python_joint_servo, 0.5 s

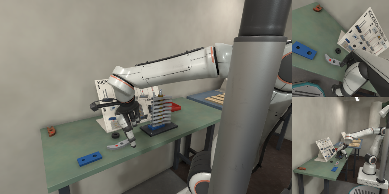R joints -33 -24 130 -53 78 31, 387 99 72, -21 -19 -96, 96 -25 -16, 52, tips 21 16 177, 21 117 178, 8 62 105, -14 57 93, -30 55 84. Torso joints 275. Base. Camera -156 380 451, 79 -53 -30, -55 -84 2
arm.servo_j([-0.572, -0.425, 2.274, -0.930, 1.354, 0.546])
arm.gripper.move(0.052)
arm.move_thumb(0.021, 0.016, 0.177)
arm.move_index(0.021, 0.117, 0.178)
arm.move_middle(0.008, 0.062, 0.105)
arm.move_ring(-0.014, 0.057, 0.093)
arm.move_little(-0.030, 0.055, 0.084)
torso.move(0.275)
base.move(0.000, 0.000, 0.000)

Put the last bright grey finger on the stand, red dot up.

arm.servo_j([-0.604, -0.307, 2.276, -0.929, 1.249, 0.682])
arm.move_index(0.021, 0.116, 0.178)
arm.move_middle(0.008, 0.062, 0.104)
arm.move_ring(-0.014, 0.056, 0.093)
